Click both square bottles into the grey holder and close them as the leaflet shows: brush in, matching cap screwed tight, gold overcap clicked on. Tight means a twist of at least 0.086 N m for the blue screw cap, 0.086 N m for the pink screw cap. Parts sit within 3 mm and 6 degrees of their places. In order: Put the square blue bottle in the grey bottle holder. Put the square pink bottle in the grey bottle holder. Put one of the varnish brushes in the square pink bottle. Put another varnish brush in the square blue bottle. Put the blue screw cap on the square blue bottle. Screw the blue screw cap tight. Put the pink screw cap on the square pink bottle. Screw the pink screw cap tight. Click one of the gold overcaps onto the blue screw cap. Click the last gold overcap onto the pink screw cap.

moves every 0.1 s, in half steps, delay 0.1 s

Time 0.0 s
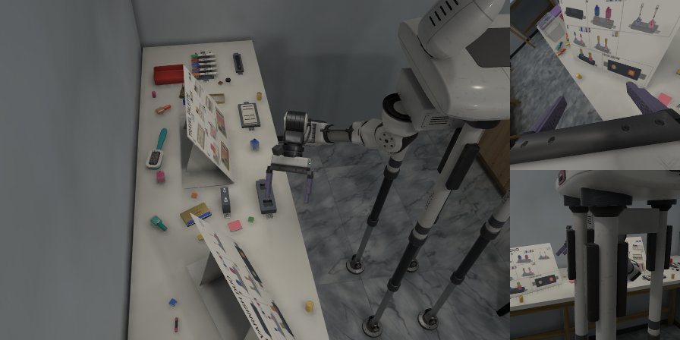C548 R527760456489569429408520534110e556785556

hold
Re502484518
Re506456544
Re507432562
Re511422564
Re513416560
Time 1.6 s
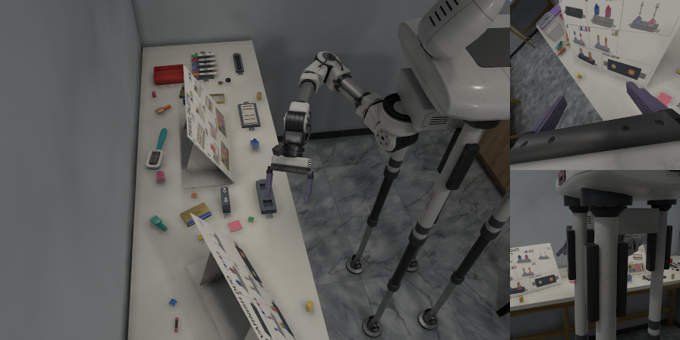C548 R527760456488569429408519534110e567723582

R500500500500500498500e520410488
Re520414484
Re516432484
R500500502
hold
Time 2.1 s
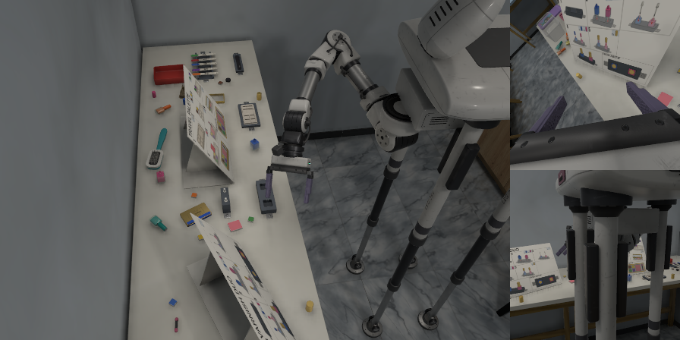C548 R527760456489569429408520534110e571705579

hold
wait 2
B500499500
B499494500
B498488500
B496481500
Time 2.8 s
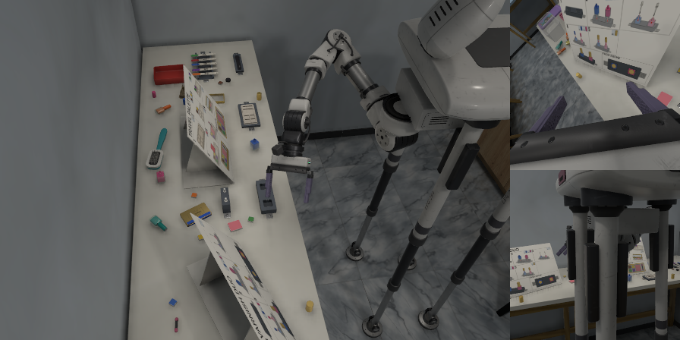C548 R527760458489569429408520534110e572705581

R500500502 B495475500
B494469499
B493465499
B492461499
B492459500
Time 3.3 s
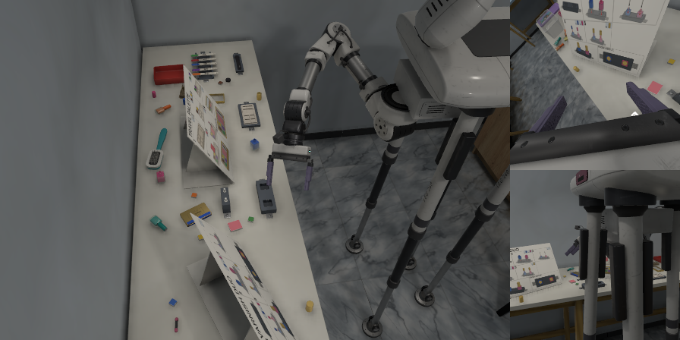C548 R528760473489569429408520534110e573705597

B491457500
B491457500
B491457499
B492458499
B492460499
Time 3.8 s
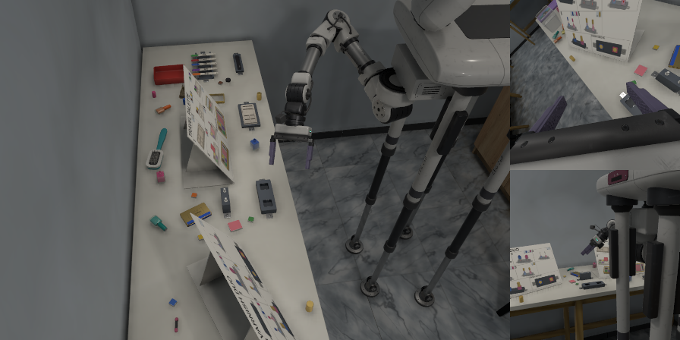C548 R531760495488569429408520534110e576705620

B493464500
B494468500
B495473500
B496479500
B497486500
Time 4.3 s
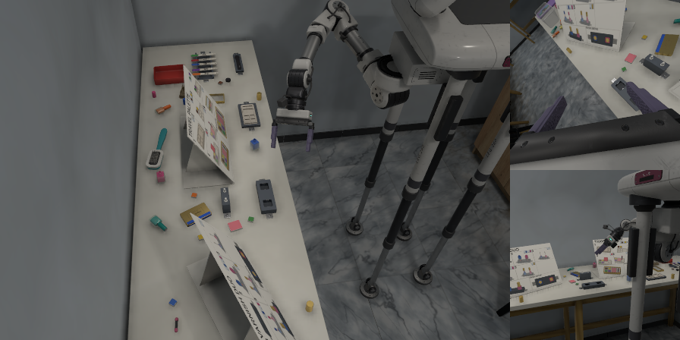C548 R533760512488569429408520534110e578706636

B498492500
hold
hold
hold
R486508508502512500460e506488498
